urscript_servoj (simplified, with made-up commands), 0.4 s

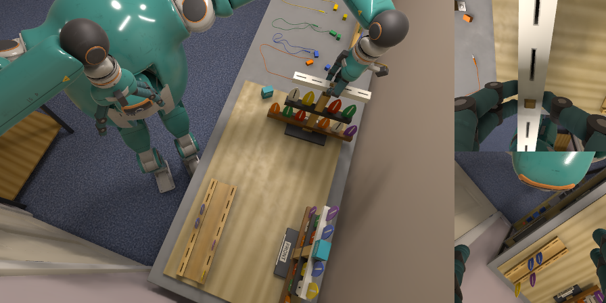R joints 123 45 -60 118 124 -97 4, 263 -16 380, 0 0 -100, -19 98 0, 126, tips 0 -75 146, 12 74 147, -12 74 147. L joints 64 108 -47 92 -65 102 -35, 346 513 288, -15 -11 -98, 73 -68 -3, 18, tips 0 18 144, 12 -17 146, -12 -17 146. Torso joints 468. Base. Camera 664 57 985, -34 15 -93, 41 91 -1
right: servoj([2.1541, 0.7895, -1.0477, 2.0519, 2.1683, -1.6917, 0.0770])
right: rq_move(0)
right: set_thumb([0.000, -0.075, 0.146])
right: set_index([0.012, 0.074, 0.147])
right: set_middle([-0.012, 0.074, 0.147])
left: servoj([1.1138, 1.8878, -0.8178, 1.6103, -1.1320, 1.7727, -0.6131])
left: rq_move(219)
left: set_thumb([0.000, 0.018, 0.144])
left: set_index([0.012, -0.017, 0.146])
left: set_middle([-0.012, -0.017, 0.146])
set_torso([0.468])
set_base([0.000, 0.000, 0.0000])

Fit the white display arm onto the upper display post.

right: servoj([2.1558, 0.7885, -1.0477, 2.0504, 2.1685, -1.6924, 0.0772])
left: servoj([1.0898, 1.8902, -0.8337, 1.6251, -1.1320, 1.7319, -0.6191])
left: rq_move(250)
left: set_thumb([0.000, -0.012, 0.129])
left: set_index([0.012, 0.008, 0.134])
left: set_middle([-0.012, 0.007, 0.135])
